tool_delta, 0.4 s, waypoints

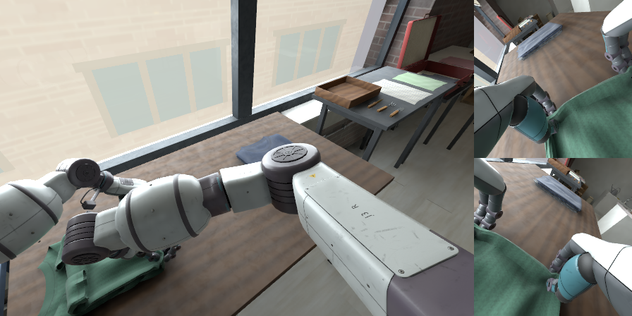R -232 651 322, -4 100 -3, 84 5 55, 3, tips 23 50 150, 29 74 154, 6 73 153. L -338 651 485, -5 100 -2, -83 -5 -56, 2, tips 23 -52 150, 30 -75 154, 6 -74 154. Base. Head -5 40. Camera 1475, 0 64 77, 100 0 0

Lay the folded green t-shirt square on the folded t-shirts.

R500497481496500499497t501519493i500483494m501492498 L499506482504500499498t502482493i499518494m500509496 B500500500
